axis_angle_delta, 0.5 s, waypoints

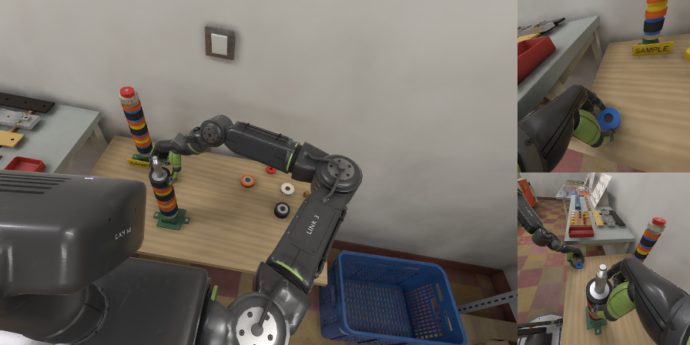R 395 66 251, -43 26 -87, 51 86 0, 34, tips 15 12 124, 15 77 126, 6 45 63, -10 42 56, -22 42 51. L 331 350 15, 19 -34 -92, -87 -49 0, 26, tips 15 -17 124, 15 -73 125, 7 -43 69, -10 -40 61, -21 -40 55. Base. Camera -17 -174 868, 61 -3 -79, 11 -99 13

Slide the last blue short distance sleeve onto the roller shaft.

right position: 0.0 0.0 0.0; gripper: 2.0; thumb: 0.0 0.5 0.0; index: 0.1 -0.4 0.0; middle: 0.0 -0.1 0.0; ring: 0.0 0.0 0.0; little: 0.1 -0.1 0.1
left position: 0.0 -0.1 0.9; rotation: -0.22 0.54 -0.81 0.2; gripper: 1.1; thumb: 0.0 -1.5 -0.3; index: 0.1 1.4 -0.3; middle: 0.0 -0.1 -0.6; ring: 0.0 -0.2 -0.5; little: -0.1 -0.2 -0.5
